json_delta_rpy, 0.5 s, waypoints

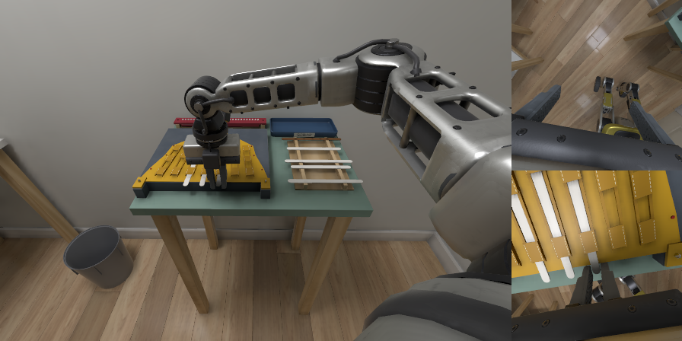R 488 -167 43, -2 1 -100, -49 -87 0, 15. L 331 270 321, 0 0 -100, 0 -100 0, 110. Base. Head -31 41. Camera 112 -44 417, 64 -39 -66, -52 -85 0

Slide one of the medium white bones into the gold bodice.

{"right": {"position": {"x": -0.1, "y": 0.0, "z": 15.2}, "rotation": {"roll": -0.1, "pitch": -0.2, "yaw": -0.1}}, "left": {"position": {"x": 0.4, "y": -0.3, "z": -0.1}}}
